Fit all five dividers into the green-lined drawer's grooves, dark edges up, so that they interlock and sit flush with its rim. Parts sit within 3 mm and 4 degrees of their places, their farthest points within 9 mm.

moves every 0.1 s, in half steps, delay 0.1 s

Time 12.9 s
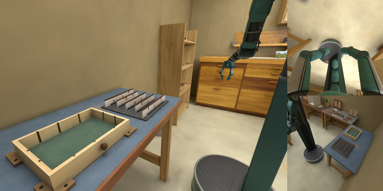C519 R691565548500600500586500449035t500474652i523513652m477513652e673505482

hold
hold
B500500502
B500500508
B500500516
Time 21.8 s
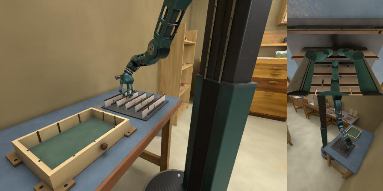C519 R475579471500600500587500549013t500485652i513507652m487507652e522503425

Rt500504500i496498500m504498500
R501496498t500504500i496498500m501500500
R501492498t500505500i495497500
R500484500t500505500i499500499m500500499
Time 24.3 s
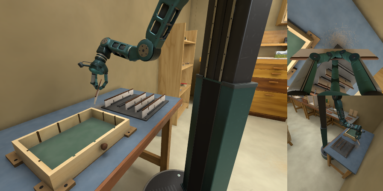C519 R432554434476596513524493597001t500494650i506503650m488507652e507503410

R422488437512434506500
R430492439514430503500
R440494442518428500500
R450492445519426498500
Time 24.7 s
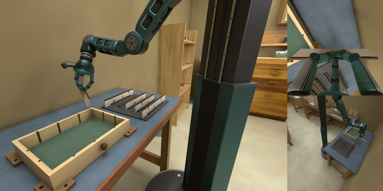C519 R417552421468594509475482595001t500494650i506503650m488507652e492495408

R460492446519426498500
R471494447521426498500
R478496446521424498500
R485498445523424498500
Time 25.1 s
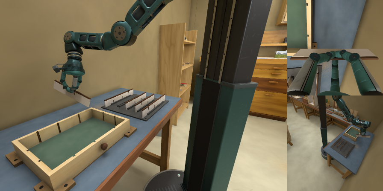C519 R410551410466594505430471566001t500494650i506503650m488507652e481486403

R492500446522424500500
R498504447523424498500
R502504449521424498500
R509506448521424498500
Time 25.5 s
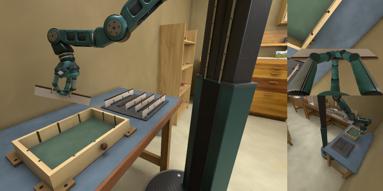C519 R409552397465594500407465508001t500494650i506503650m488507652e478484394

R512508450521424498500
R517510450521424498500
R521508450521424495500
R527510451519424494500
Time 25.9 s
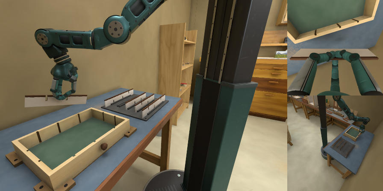C519 R412553388468595497414469460001t500494650i506503650m488507652e482488385

R529508452518424491500
R533510454518424491500
R535508455516424490500
R539510455514424489500
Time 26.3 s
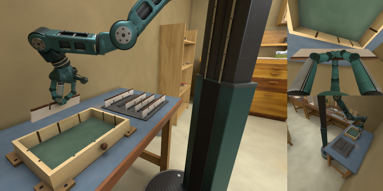C519 R420555377478597493453483414001t500494650i506503650m488507652e488494379

R541510456513424489500
R543512457510424489500
R542514458507424490500
R543518459507424490500
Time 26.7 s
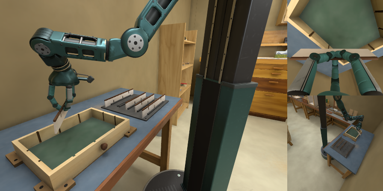C519 R428558369488599491497491400001t500494650i506503650m488507652e497500375

R542520463506426492500
R536520469505436494500
R528518476505448496500
R520514483504464497500
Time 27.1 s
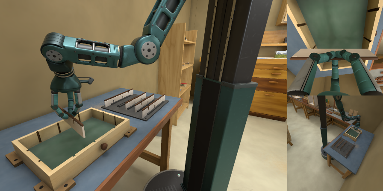C519 R435562363497600493541494409001t500494650i506503650m488507652e506505374

R514510491501478498500
hold
hold
R500500500
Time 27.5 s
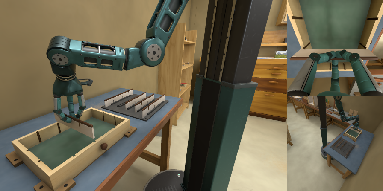C519 R437563362499600493550494414001t500494650i506503650m488507652e508506374

hold
R500500500500500500500
hold
R501502498
R502506496
R504510497502500501500
R503512499
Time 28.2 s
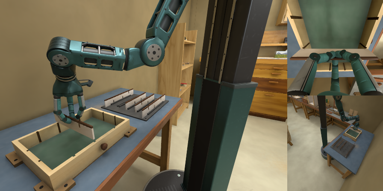C519 R437564361498600493550495414001t500494650i506503650m488507652e509506374

R500514500
R498514499
R500514500
R500510500
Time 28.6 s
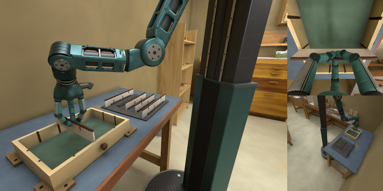C519 R438567361498600494550495414001t500494650i506503650m488507652e509506374

R500508500
hold
hold
hold
Rt500515490i477487481m528484479
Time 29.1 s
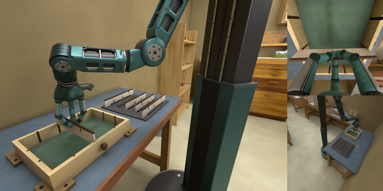C519 R438568361498600494550496414001t500494650i506503650m488507652e509506374

R498500499t500495498i497498494m508495492
Rt500474503i522513502m484509500
R497496501t500468504i529517503m475515501
R499488502t500470503i533519503m473516502
R500480500i517510501m485509500
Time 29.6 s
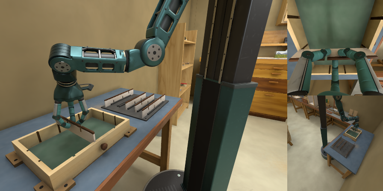C519 R437567361498600494550495414047t500467653i527515652m472516653e509506374

R501472498t500494500i506504500m495503500
R498468495t500499500
R494468490497500501500
R490474484496500503500
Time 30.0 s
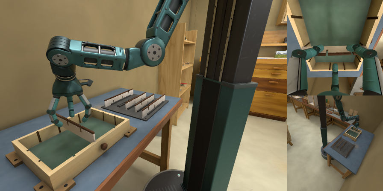C519 R437561360498600493550495414070t500457653i538522652m462522653e508506374

R488482480498502504500
R488492480498502504500
R490500484498502504500
R494508490
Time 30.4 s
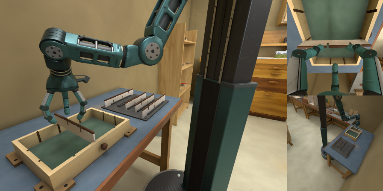C519 R435558357496600492549495413070t500457653i538522652m462522653e506504372

R496510494499500502500
R498512499
R500516500
R500518500
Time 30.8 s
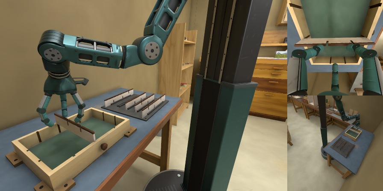C519 R434561356495599491549495413070t500457653i538522652m462522653e506504372

R500520500
R502524501
R502524501
R500526500
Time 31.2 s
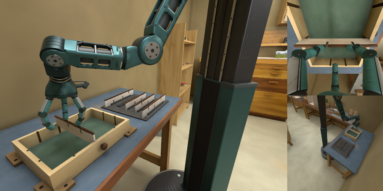C519 R434564356494599491549495413069t500457653i537522652m462522653e506504372

R500526500
R500524500
R500524500
R500524500
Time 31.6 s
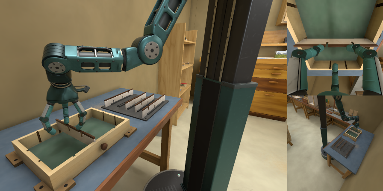C519 R434568356495599491549495413069t500457653i537521652m462522653e506504372

R500522500t500500499
R501520498
R501518498
R500516500t500501500
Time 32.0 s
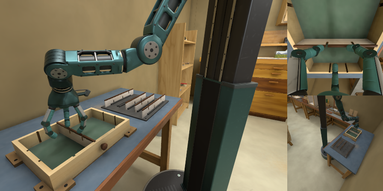C519 R434572356495599491549495413069t500457652i537521652m462522653e505504371

R498512499
Rt500500501
Ri501501502
hold
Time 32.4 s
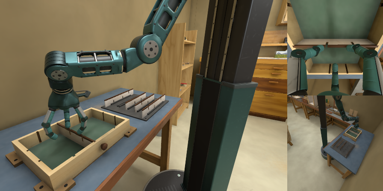C519 R434572356495600492549495413069t500457652i537521652m462522653e505504371

R500508500
R500494500
R500476504498500504500
R514460525501506512500
R532456550504514522500t500503500i497498500m503498500
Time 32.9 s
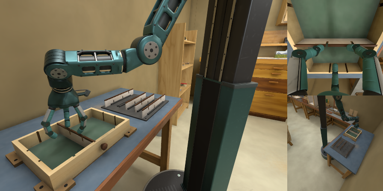C519 R434568357492599491548496412070t500457653i538522653m462522653e509506373

R555464578504520531500t500509500i492495499m508496500
R565474592503522533500t500513500i488493499m511494500
R569484601502522530500t500513500i488493500m511494500
R569488603502522526500t500505500i495497500m505497500
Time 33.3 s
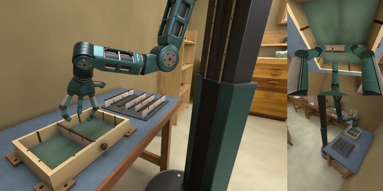C519 R444562372472596496536506407050t500468653i529517653m471517653e531513383

R569492603502522517500t500508497i490494496m510494496
R570494599503522511500t500503500i497498500m502499500
R570494599505524503500t500503499i496498499m504498499
R574496601505524494500t500510496i487493494m513493494
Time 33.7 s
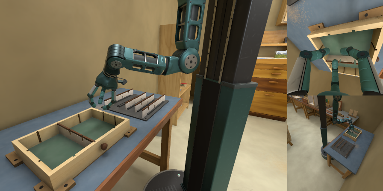C519 R458561394461592502520511403033t500475652i521512652m478513652e550514389

R572496596503522486500t500499500i500500501m499500500
R573500594501520480500t500505499i493496498m506496498
R577502591498516474500t500495503i506504504m494503504
R581504587492514471500t500502500i498499499m503498500
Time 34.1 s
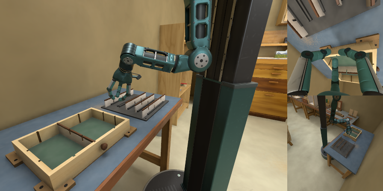C519 R474560414472596508507511401021t500480650i515509650m484509650e557513386

R585508580488510471500t500496502i506503502m495503503
R589512577486508475500m497502501
R592516570481504479500
R595520565480504485500t500499500
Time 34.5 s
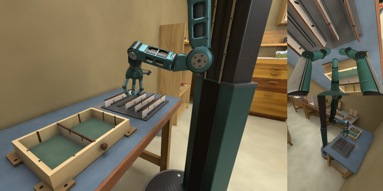C519 R492562430490600500501500400030t500476653i520512652m480512652e555513380

R594526557480502494500
R591530551482502500500
R581532539487500504500
R566528529490500506500
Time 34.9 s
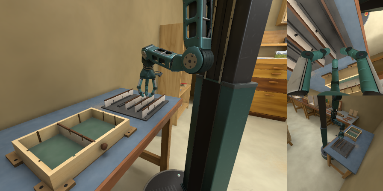C519 R511568441493599485500485401031t500476652i521512652m479512652e550513376

R545520518495500504500
R526512511498502504500
R512508504
hold
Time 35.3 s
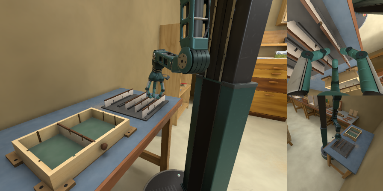C519 R520571444489598482500482402031t500476652i521512652m479512652e547513375

R500500500
hold
R500500500
R500506500
R500514500
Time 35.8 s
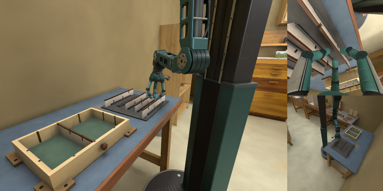C519 R520572444489598482500482402031t500476652i521512652m479512652e547513375

R502520501
R502524501
R500526500
R500522500t500503500i498499500m502499500
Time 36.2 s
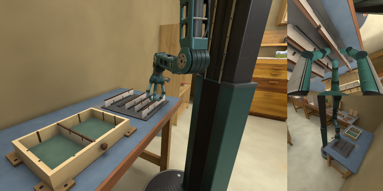C519 R520576444489598482500482402031t500476652i521512652m479512652e547513375

R499516502t500505500i496498500m504498500
R500510500t500505500
R500506500t500505500i496498500m504498500
Rt500505500i496498500m504498500
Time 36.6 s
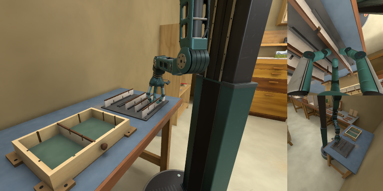C519 R520579444489598482500482402023t500481652i518510652m482510652e547513375

Rt500505500i496498500m504498500
Rt500505500i496498500m504498500
Rt500505500i496498500m504498500
Rt500505500i496497500m504498500
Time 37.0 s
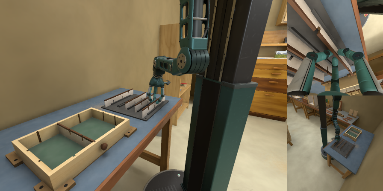C519 R520579444489598482500482402011t500488653i513508653m487507652e547513375

Rt500503500i498499500m504498500
Rt500499500i500500499m504498500
R498496499i500500499m505497500
R498492499
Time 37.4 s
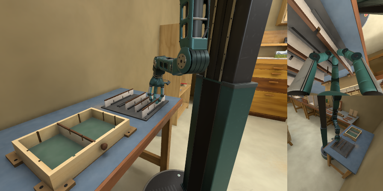C519 R520579444489598482500482402008t500488653i513508653m491505653e547513375

R500484500t500507497i492495496m506496496
R500478500t500517492i480488488m518490487
R500476500t500524485i470483477m527485476
R500480500t500523484i468482474m528484474
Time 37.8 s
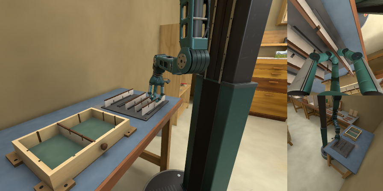C519 R520575444489598482500482402001t500493651i512507652m494503651e547513375

R500486500t500522485
Ri469482475
hold
hold
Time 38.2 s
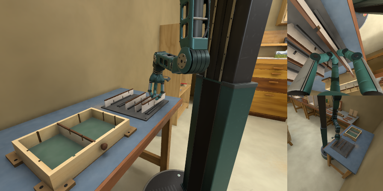C519 R520573444489598482500482402001t500494650i512507652m495503651e547513375

R490494497501500498500
R477484493502500496500
R455468483505502494500
R437456474511506492500
